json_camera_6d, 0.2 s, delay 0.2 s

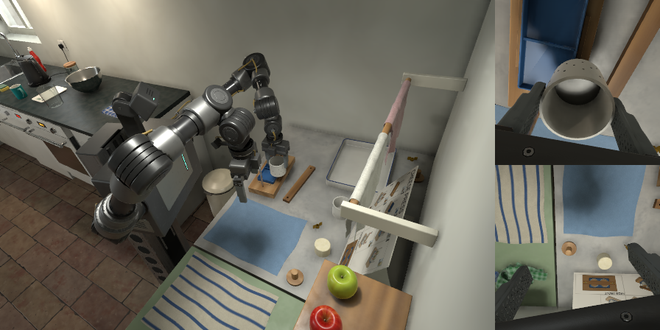R 4 56 893, 14 74 66, 28 -67 69, 110. L 133 -9 1331, 15 74 65, 87 21 -44, 71. Base. Camera 1026, -14 -74 -66
{"right": {"position": [0.004, 0.056, 0.893], "rotation": [-0.948, -0.088, 0.305, 0.283, -0.669, 0.687], "gripper": 0.110}, "left": {"position": [0.133, -0.009, 1.331], "rotation": [0.464, -0.636, 0.616, 0.874, 0.214, -0.437], "gripper": 0.071}, "base": [0.000, 0.000, 0.000]}

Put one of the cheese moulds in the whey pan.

{"right": {"position": [0.004, 0.056, 0.893], "rotation": [-0.948, -0.087, 0.306, 0.283, -0.669, 0.688], "gripper": 0.110}, "left": {"position": [0.092, -0.009, 1.361], "rotation": [0.464, -0.635, 0.618, 0.875, 0.219, -0.432], "gripper": 0.069}, "base": [0.000, 0.000, 0.000]}
